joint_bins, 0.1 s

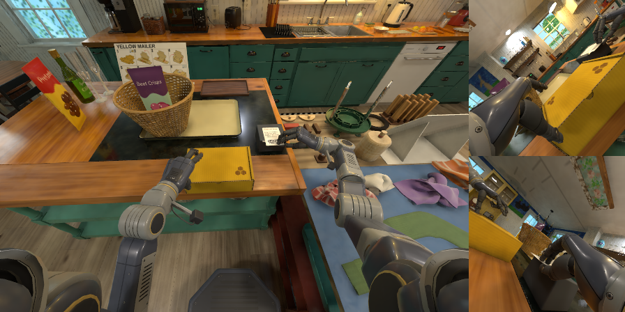R joints 28 54 -15 23 106 -96 -104, 612 -199 78, 25 81 -53, 15 50 85, 3, tips 15 38 125, 24 55 126, 6 56 126, -10 40 66, -21 39 60. L joints -1 -16 -4 134 8 -47 -16, 440 138 116, 59 -4 -81, -77 27 -58, 96, tips 15 12 123, 24 -104 125, 6 -106 125, -10 -40 66, -21 -39 60. Torso joints 580. Base. Head 0 49. Camera 110 -1 578, 65 0 -76, 0 -100 0

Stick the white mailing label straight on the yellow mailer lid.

128 128 128 128 128 128 128 1 128 129 127 128 128 127 128 125 127 128 128 128 128 128 127 128 128 128 128 128 128 128 255 128 128 128 128 128 128 128 128 128 128 128 128 128 128 128 128 128 128 128 128 128
